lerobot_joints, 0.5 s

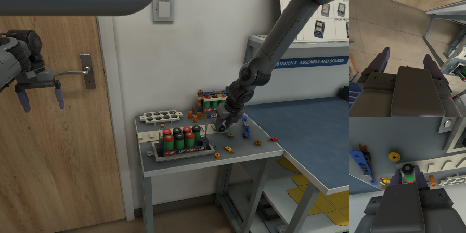R joints 48 75 -115 91 1 -16 -81, 336 -510 36, 41 -2 -91, 5 100 0, 37. L joints 1 -2 -13 106 -5 -107 18, 418 146 174, 0 0 -100, 0 -100 0, 94. Torso joints 583. Base. Camera -325 -77 507, 83 -27 -49, -30 -95 2
{"right_j1.pos": 47.5, "right_j2.pos": 74.9, "right_j3.pos": -115.3, "right_j4.pos": 90.7, "right_j5.pos": 1.1, "right_j6.pos": -15.6, "right_j7.pos": -81.2, "right_grip.pos": 39, "left_j1.pos": 0.6, "left_j2.pos": -1.6, "left_j3.pos": -12.9, "left_j4.pos": 106.0, "left_j5.pos": -4.8, "left_j6.pos": -107.0, "left_j7.pos": 17.5, "left_grip.pos": 100, "t1.pos": 582.7, "forward.pos": 0.0, "left.pos": 0.0, "turn_left.pos": 0.0}

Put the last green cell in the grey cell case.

{"right_j1.pos": 49.1, "right_j2.pos": 73.1, "right_j3.pos": -118.9, "right_j4.pos": 89.0, "right_j5.pos": 2.9, "right_j6.pos": -15.4, "right_j7.pos": -79.9, "right_grip.pos": 0, "left_j1.pos": 0.6, "left_j2.pos": -1.6, "left_j3.pos": -12.9, "left_j4.pos": 106.1, "left_j5.pos": -4.8, "left_j6.pos": -107.1, "left_j7.pos": 17.5, "left_grip.pos": 100, "t1.pos": 581.8, "forward.pos": -0.2, "left.pos": -0.2, "turn_left.pos": 0.0}
